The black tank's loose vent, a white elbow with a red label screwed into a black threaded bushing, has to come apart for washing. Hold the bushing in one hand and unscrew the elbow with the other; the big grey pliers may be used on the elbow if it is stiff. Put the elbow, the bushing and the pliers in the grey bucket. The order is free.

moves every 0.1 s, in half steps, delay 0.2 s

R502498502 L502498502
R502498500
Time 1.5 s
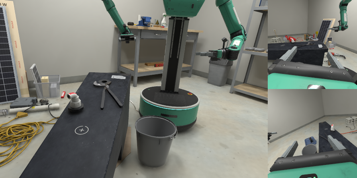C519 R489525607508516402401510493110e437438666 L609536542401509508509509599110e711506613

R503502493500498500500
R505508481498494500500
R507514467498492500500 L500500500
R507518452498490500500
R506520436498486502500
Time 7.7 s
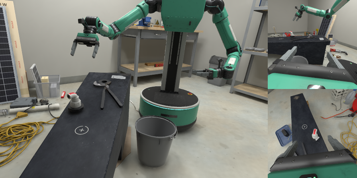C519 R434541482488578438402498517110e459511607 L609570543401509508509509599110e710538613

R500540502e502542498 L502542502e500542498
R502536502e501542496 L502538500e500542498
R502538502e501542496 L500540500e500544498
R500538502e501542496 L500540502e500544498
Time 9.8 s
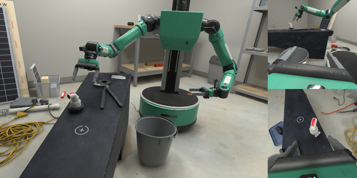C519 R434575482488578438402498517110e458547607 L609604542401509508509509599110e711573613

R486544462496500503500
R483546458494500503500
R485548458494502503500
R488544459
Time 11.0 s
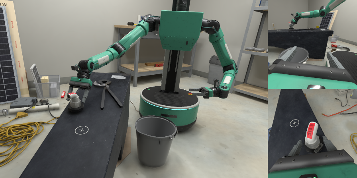C519 R427598462487575435402498518076e472543583 L609604542401509508509509599110e711573613

hold
R501498504498500502460
R500498502498500500460
R500498502500500500460
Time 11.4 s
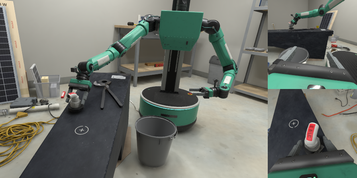C519 R427599461486575435402498518076e474541579 L609604543401509508509509599110e711573613

R500496502500500500490
R502496502500500500490
R500496502500500500490
hold
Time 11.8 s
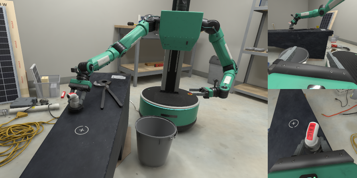C519 R427600461486574435402498518052e474541579 L609604542401509508509509599110e711573613

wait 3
R502492502 L500494502
R502478502e505484495 L500482502e498484498
R500462502e505464495 L500466502e498466498
R500448502e502454498 L502452500e500456498
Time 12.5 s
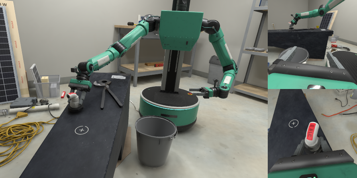C519 R427600461486575435402498518052e474541579 L609603543401509508509509599110e711573613

R500444502e498456500 L502448500e502456498
R502448502e500458500 L500450500e502458498
R502452502e502458498 L500456502e500458498
R500456502e504458497 L500460502e498460498
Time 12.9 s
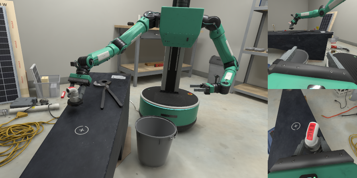C519 R427590461486575435402498518052e474533580 L609595542401509508509509599110e711565613

R500458502e503456495 L500460502e498460498
R502468502e507456493 L500468502e494462499
R502482502e509468491 Le491476497
hold
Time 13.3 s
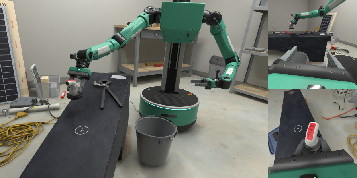C519 R427582461486575435402498518052e474525580 L609586543401509508509509599110e711556613

hold
hold
hold
hold
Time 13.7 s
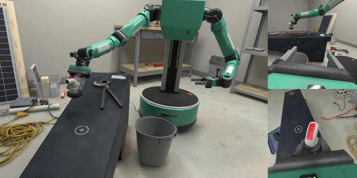C519 R427580461486575435402498518052e475521579 L609584543401509508509509599110e711553614

hold
L498494498
L493484493498500502500
L484468486497502507500e500498476
L475452480497502509500e502494461
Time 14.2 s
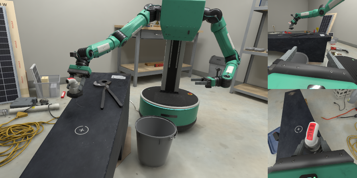C519 R427580461486575435402498518052e475521579 L609584542401509508509509599110e711553613

L467438473496502511500e502492451
L463424469496504513500e499490443
L459410470496506513500e500484433
L455400471496506515500e501478427
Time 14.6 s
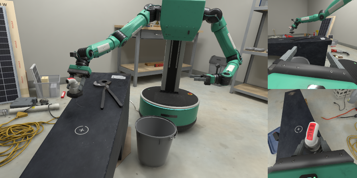C519 R427580461486574435402498518052e475521579 L604575538401503509510512599110e711552606

L454392475498506514500e502472421
L454388479500508514500e501468419
L455384485500508514500e501460417
L460386490502508512500e503454417
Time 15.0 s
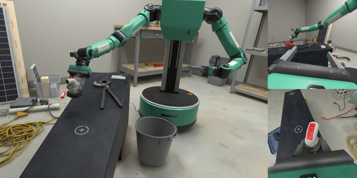C519 R427580461486575435402498518052e475521579 L594555532401494514513515598110e711547592

L463390496504508510500e504448420
L468394501505508507500e504444424
L472400504507508505500e503440429
L477410506507508503500e504438437
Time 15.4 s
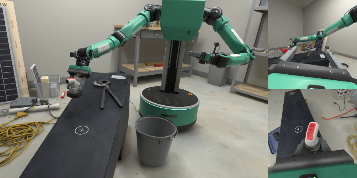C519 R427580461486575435402498518052e474521579 L585531529403485520517515597110e712538574

L481420507508506501500e505436443
L485430510508506501500e506440450
L489440510508504499500e506444459
L491448509508502497500e505448467
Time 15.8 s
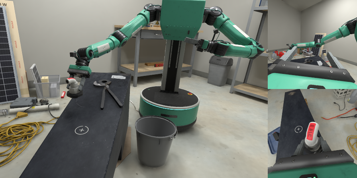C519 R427580461486575435402498518052e475521579 L579512530405482524522510597110e713524561

L493456509508502497500e504454473
L495466507508502497500e503460477
L497474505e501468482
L499480504504500497500e502476488
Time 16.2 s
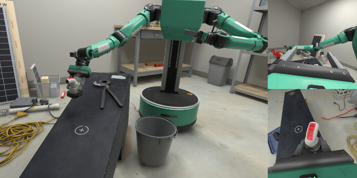C519 R427580461486575435402498518052e474521579 L577501531405482525525503597110e715513554

L501488504e501486494
hold
hold
hold
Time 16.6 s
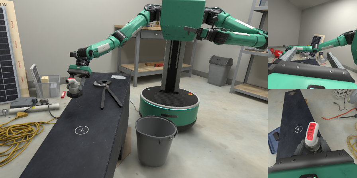C519 R427580461486575435402498518052e474521579 L576497532405483525525500597110e716508551

hold
hold
hold
L503496504
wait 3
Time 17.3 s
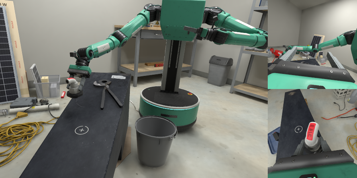C519 R427580461486575435402498518052e475521579 L577497532405483525525500597110e716507551

R516476514496492499500 L499498504500500500494
R537456529491480497500 L493496505
R553440544487468494500 L471492511
R569430550485458492500 L452488516
R577424555485454492500 L452490516
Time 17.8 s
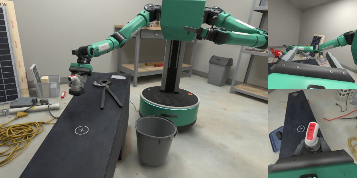C519 R430576463491573432401499512052e471525586 L576497532405483525525500597104e716507551

R580420558485452492500 L463492512
R580418558484452490500 L483494507
R580420558482452489500e485512547
R582422560480452487500e492516542
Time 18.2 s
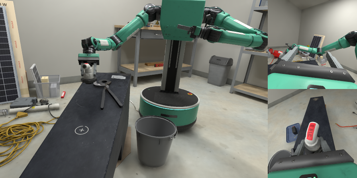C519 R445561474516565426402503481052e463531604 L567495535405483525525500597104e709509546

R583422562478452487500e496514537
R583422564475454484500e501516532
R585424566473454482500e510520525
R585426566470454478500
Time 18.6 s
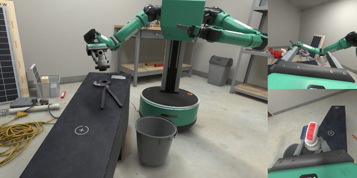C519 R462545486546552428414505449052e460533614 L566495535405483525525500597104e708509546

R584426568468454475500
R582430568465456473500
R580432569465458471500
R579436567465460469500
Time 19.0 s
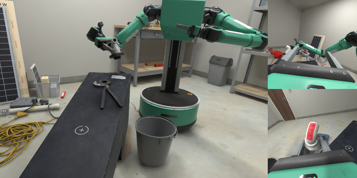C519 R479530499573530439436502424052e463538620 L566495535405483525525500597104e708509546

R575438567463460467500
R575440567463460467500
R577438567464462467500e564540480
R585440566467466469500
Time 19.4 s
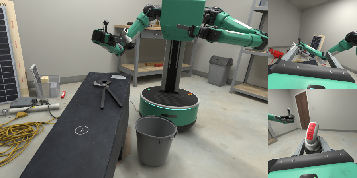C519 R495517513591499459459491409052e471546621 L566495535405483525525500597104e708509546

R591442563469470468500
R594446558473474470500
R597450550478480473500
R600454543482486476500
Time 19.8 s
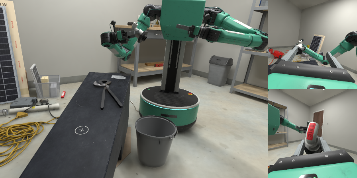C519 R513505526595471486478475405052e485554618 L566495535405483525525500597104e708509546

R601456537486490478500
R600460533489492480500
R594462530489494481500
R575470525492494485500
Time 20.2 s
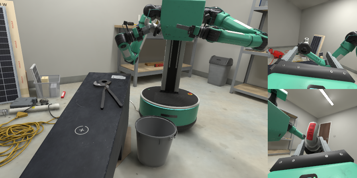C519 R534496535589454501484466407052e501561617 L566495535405483525525500597104e708509546

R554478520494496491500
R528488512497498494500
hold
hold
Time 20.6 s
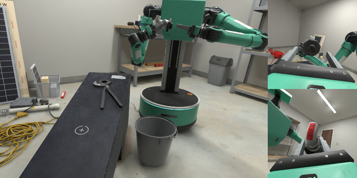C519 R550490540583445508484462409052e513564617 L566495535405483525525500597104e708509546

hold
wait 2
R498498500
hold
hold
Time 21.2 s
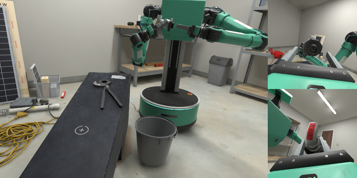C519 R551489540583445508484462409052e515565617 L566495535405483525525500597104e708509546

hold
L487496508500498500492
L476494514500496498500
L466492515
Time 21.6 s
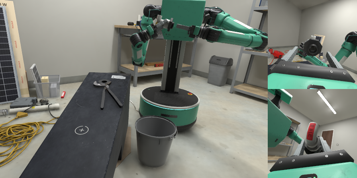C519 R551489540583445508484462409052e514565617 L566495535405483524525500597102e708509546

L466492513
L467494509
L471494509
L483494507
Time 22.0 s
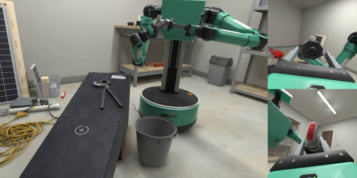C519 R551489540583445508484462409052e514565617 L559493538404483523523500597096e703509543

hold
L500498502
L500498502500500500460
L500498502500500500460
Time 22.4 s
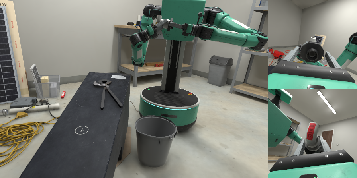C519 R551489540583445508484462409052e514565617 L556493538404483523523500597096e700509541

L500498502500500500460
L500498502500500500490
L500498502500500500490
L500498502500500500490
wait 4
R498500502500500500524
hold
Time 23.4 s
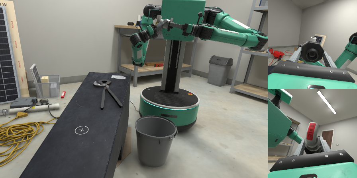C519 R551489540583444508484462409052e514565617 L556493538404484523523500597075e700509541

hold
L500498502
R498498502503502506500
R496496503506506515500
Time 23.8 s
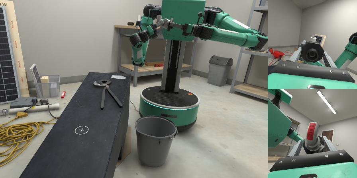C519 R551490540583444508484462409076e514565617 L556493538404484523523499597075e700509541

R490494504512508524500
R488492504515510530500
R486492504517510532500
R486494504517512530500
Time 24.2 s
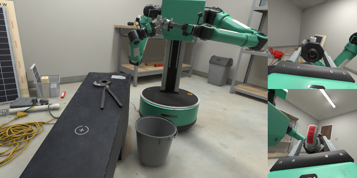C519 R549489540589455501484466407076e508563618 L556493538404484523523500597075e700509541

R488496502517512530480
R490496502517510532500e433470498
R492496503517510532500e434466494
R494498503515510530500e432460494
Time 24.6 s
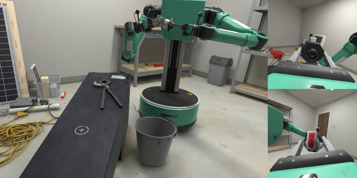C519 R547488541597477489483474405059e492558620 L556493538404484523523500597075e700509541

R498498500515510530500
R500498500517512532500
R500500500517512532500
R500500500517510532500
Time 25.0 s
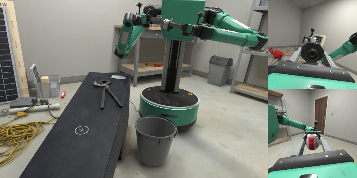C519 R546488540598501481481482403056e478550619 L556493538404484523523499597075e700509541

R500500502515510530500
R500500500512510526500
R500498502509506519500
R500498502
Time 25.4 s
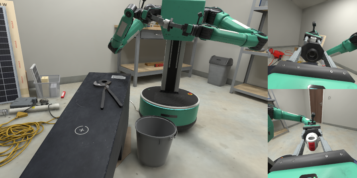C519 R546488540593525475477489403056e465539616 L556493538404484523523499597075e700509541

hold
hold
hold
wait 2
R504498501
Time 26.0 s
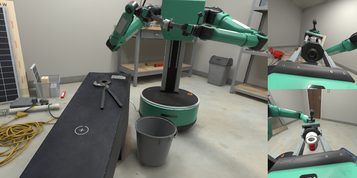C519 R545488540591531474476491403056e462534614 L556493538404484523523499597075e700509541

hold
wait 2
R505496503502498500490
R509494503504498501460
R508494501502498502460
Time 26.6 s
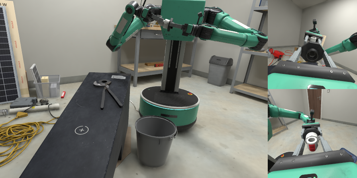C519 R546488540591531474476491403056e462534613 L556493538404484523523500597075e700509541

R504496499500500500490
R502498502498500500490
R504498501498500500490
R512500498
R520500497
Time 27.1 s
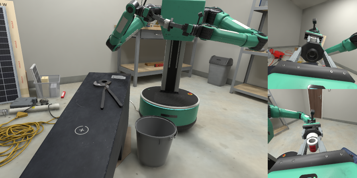C519 R547487540592532476477492403034e462533612 L556493538404483523523500597075e700510541

R526502496
R528502496
R524504498
R520504499498500498500
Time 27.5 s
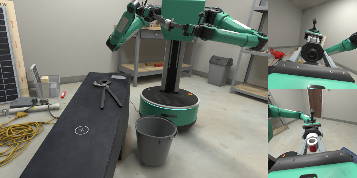C519 R548488540591533476477492403034e462533610 L558493537404483523523500597075e701510542

hold
hold
R518502501488498502500
R518502501476496504500
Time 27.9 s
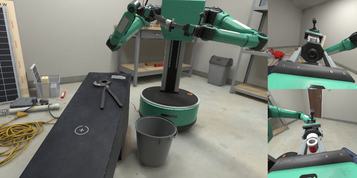C519 R549488539591533476477493403033e462533610 L558493537404483523523501597075e702510542

R518504501471496507500
R516506499467496509500e518518499
R516506499463498510500
R514506500463498510500
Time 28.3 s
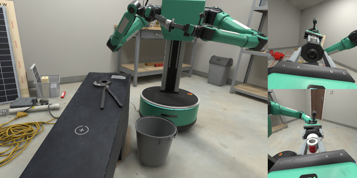C519 R549487540592531476481482404033e463534610 L558494537405483524524504597075e701510542

R514508498459498512500
R514508498458498515500
R514508498454500517500
R512508498452500518500
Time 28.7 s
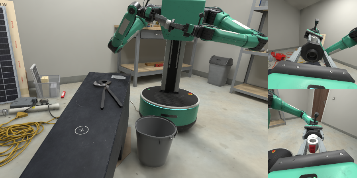C519 R550487541593528475485467407034e465537611 L558494537405484525524509597076e701510542

R512510496452498518500
R512512496452498518500
R512512496450500520500
R512512496450500520500
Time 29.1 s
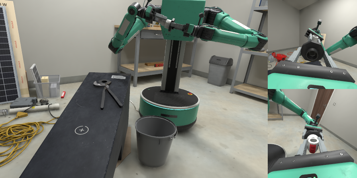C519 R550487541593526473489451414037e466538613 L558494537404484525523511597078e701510542

R509512494449500520500
R509512494449500520500
R511510494450500518500
R511510494458502515500
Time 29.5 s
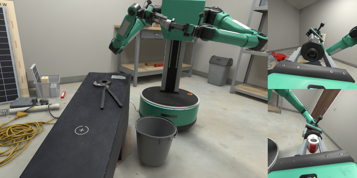C519 R550488542592526471495434425037e467540614 L558494537404484525524509597078e701510542

R511506494471502509490
R510504496486502504490 L490492514502502502490
R509504494494504503490 L490492514500502502490
R509504494496504503490 L490492514500502502490
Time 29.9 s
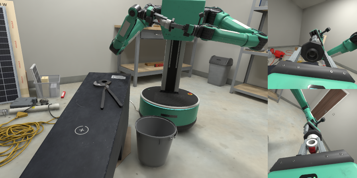C519 R550489542591525467501419441031e468541616 L558494537404484522523500597077e701509542

hold
hold
R506506497471498509500
R502506500444494515500e523526515
